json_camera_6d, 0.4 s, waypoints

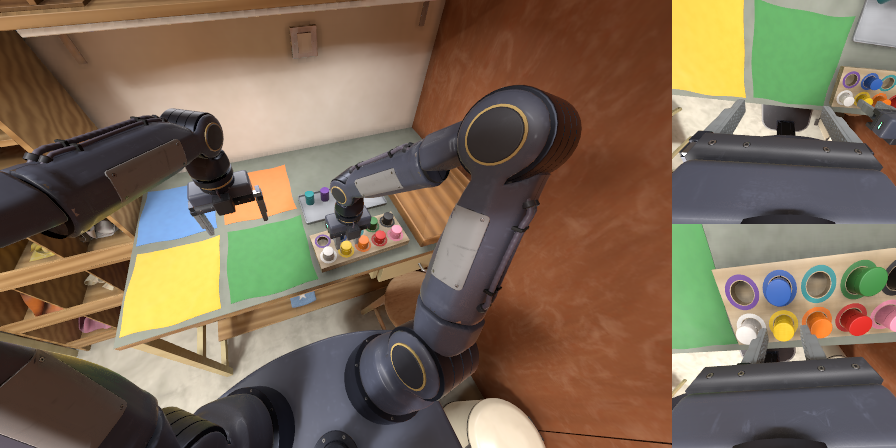R 31 52 715, 0 61 80, 94 -27 20, 46. L -223 -5 562, 0 60 80, 94 -27 21, 110. Base. Camera 674, 0 -60 -80
{"right": {"position": [0.031, 0.052, 0.715], "rotation": [-0.335, -0.749, 0.571, 0.942, -0.266, 0.204], "gripper": 0.046}, "left": {"position": [-0.223, -0.005, 0.562], "rotation": [-0.342, -0.749, 0.568, 0.940, -0.272, 0.207], "gripper": 0.110}, "base": [0.000, 0.000, 0.000]}

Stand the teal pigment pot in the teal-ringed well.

{"right": {"position": [0.007, -0.004, 0.708], "rotation": [-0.345, -0.751, 0.563, 0.939, -0.268, 0.217], "gripper": 0.046}, "left": {"position": [-0.223, -0.005, 0.562], "rotation": [-0.342, -0.749, 0.567, 0.940, -0.272, 0.207], "gripper": 0.110}, "base": [0.000, 0.000, 0.000]}
